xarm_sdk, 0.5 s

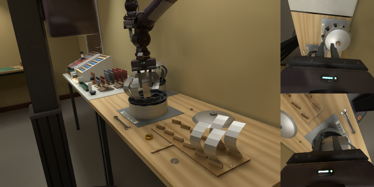R 329 -69 941, 2 -2 -100, -87 50 -3, 34. L 496 358 1132, 0 0 -100, 100 0 0, 22. Base. Camera -114 -897 1183, 42 86 -29, 88 -46 -8
right.set_servo_cartesian([328.9, -69.1, 940.7, -178.5, -0.7, -119.9])
right.set_gripper_position(262)
left.set_servo_cartesian([495.6, 358.3, 1131.7, -179.7, 0.3, 89.8])
left.set_gripper_position(166)
base.move(0.0, 0.0, 0.0)

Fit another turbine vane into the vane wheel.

right.set_servo_cartesian([328.3, -69.6, 928.7, -178.5, -0.7, -119.9])
right.set_gripper_position(169)
left.set_servo_cartesian([495.6, 358.4, 1131.7, -179.7, 0.2, 89.8])
base.move(0.1, 0.0, 0.0)
